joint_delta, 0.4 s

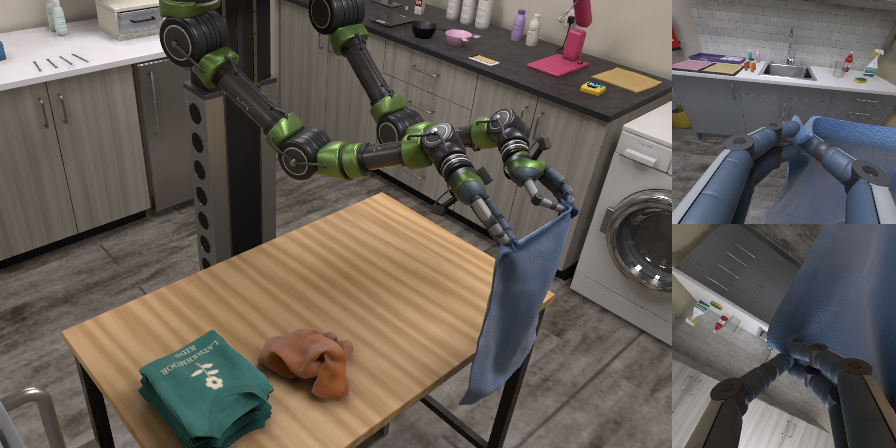R joints -19 50 65 -65 -57 -83, 898 -64 1194, 84 0 -55, -34 79 -51, 0, tips 0 -2 144, 12 14 145, -12 10 148. L joints 0 43 76 -131 57 -122, 900 152 1189, 96 1 -29, 1 -100 0, 0, tips 0 24 143, 12 7 143, -12 10 140. Torso joints 637. Base. Camera 1392 -951 1851, -61 57 -56, 66 75 5

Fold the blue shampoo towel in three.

R482399642539444427500t500514493i500493497m500484493 L500398632472545559500t500474489i500515489m500512492 B500500500
